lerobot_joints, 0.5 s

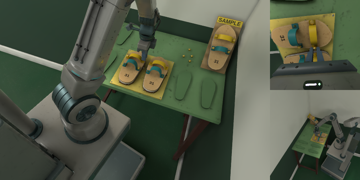R joints 18 28 23 120 -18 36 -86, 489 6 65, 0 0 -100, 98 22 0, 11. Torso joints 479. Base. Camera -94 -294 700, 50 29 -82, 55 -84 3
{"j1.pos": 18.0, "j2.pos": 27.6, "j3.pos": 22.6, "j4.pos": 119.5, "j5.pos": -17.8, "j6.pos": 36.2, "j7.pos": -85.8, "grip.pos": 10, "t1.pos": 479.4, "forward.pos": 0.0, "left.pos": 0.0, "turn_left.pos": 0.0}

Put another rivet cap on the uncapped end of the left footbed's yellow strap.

{"j1.pos": 17.4, "j2.pos": 29.1, "j3.pos": 21.8, "j4.pos": 120.4, "j5.pos": -18.8, "j6.pos": 33.5, "j7.pos": -85.0, "grip.pos": 0, "t1.pos": 479.4, "forward.pos": 0.0, "left.pos": 0.0, "turn_left.pos": 0.0}
